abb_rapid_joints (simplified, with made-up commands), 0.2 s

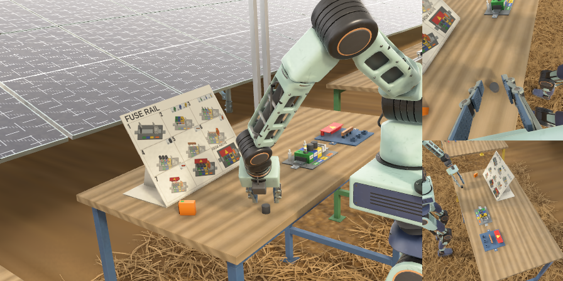R joints -92 52 -48 127 -4 30 -66, 364 127 903, 34 -56 -75, -86 -51 0, 46. Torso joints 406. Base. Camera -370 1098 1491, 65 -69 -32, -74 -66 -8
MoveAbsJ [-92.1,52.0,-48.3,127.1,-3.7,29.6,-65.6], v10, fine, tool0;
g_MoveTo 46.3;
Set_torso [406.2];
Set_base [0.0,0.0,0.0];

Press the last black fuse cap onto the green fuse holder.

MoveAbsJ [-90.7,54.4,-46.3,126.5,-2.9,27.6,-64.7], v100, fine, tool0;
